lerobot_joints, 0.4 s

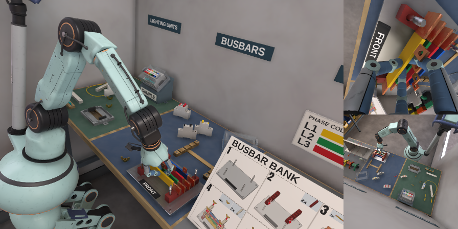R joints 75 18 107 34 53 -95, 187 -439 61, 28 0 -96, 96 0 28, 13, tips 0 -4 142, 15 12 147, -15 13 147. Torso joints 152. Base. Camera -229 -891 654, 61 62 -50, 74 -66 9
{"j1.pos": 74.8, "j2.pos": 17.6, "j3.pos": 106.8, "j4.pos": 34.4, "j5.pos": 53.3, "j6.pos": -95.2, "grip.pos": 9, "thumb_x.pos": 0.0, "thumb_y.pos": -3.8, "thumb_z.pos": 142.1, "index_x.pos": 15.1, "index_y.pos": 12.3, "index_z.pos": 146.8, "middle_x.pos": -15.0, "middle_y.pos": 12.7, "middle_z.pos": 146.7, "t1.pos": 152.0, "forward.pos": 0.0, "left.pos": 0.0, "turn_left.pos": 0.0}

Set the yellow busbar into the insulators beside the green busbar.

{"j1.pos": 74.6, "j2.pos": 18.2, "j3.pos": 107.4, "j4.pos": 34.9, "j5.pos": 52.2, "j6.pos": -96.0, "grip.pos": 0, "thumb_x.pos": 0.0, "thumb_y.pos": 13.7, "thumb_z.pos": 128.9, "index_x.pos": 10.3, "index_y.pos": -2.0, "index_z.pos": 142.1, "middle_x.pos": -10.3, "middle_y.pos": -1.9, "middle_z.pos": 141.9, "t1.pos": 152.1, "forward.pos": 0.0, "left.pos": 0.0, "turn_left.pos": 0.0}
